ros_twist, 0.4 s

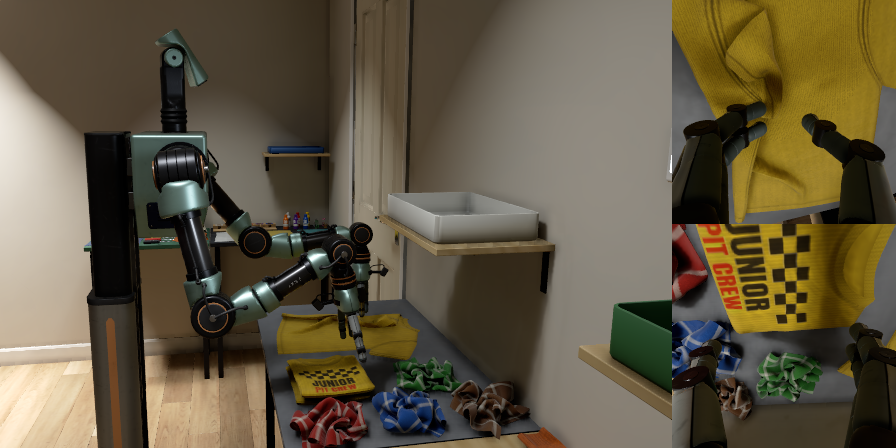R 466 -268 874, 17 1 -99, -1 100 1, 126, tips 0 -75 146, 12 74 147, -12 74 147. L 582 113 826, 1 -11 -99, -27 -96 10, 36, tips 0 27 145, 12 -26 147, -12 -25 146. Base. Camera 141 -1585 1413, 20 96 -18, 98 -21 1

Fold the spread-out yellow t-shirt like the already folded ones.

right_twist: {linear: {x: -0.001, y: 0.001, z: 0.001}, angular: {x: 0.00, y: 0.00, z: 0.00}}
right_gripper: {position: 0.126}
right_thumb: {thumb_x: 0.000, thumb_y: 0.000, thumb_z: 0.000}
right_index: {index_x: 0.000, index_y: 0.000, index_z: 0.000}
right_middle: {middle_x: 0.000, middle_y: 0.000, middle_z: 0.000}
left_twist: {linear: {x: -0.118, y: 0.101, z: 0.027}, angular: {x: -0.02, y: -0.06, z: -0.06}}
left_gripper: {position: 0.036}
left_thumb: {thumb_x: 0.000, thumb_y: 0.000, thumb_z: 0.000}
left_index: {index_x: 0.000, index_y: 0.000, index_z: 0.000}
left_middle: {middle_x: 0.000, middle_y: 0.000, middle_z: 0.000}
cmd_vel: {linear: {x: 0.000, y: 0.000}, angular: {z: 0.000}}
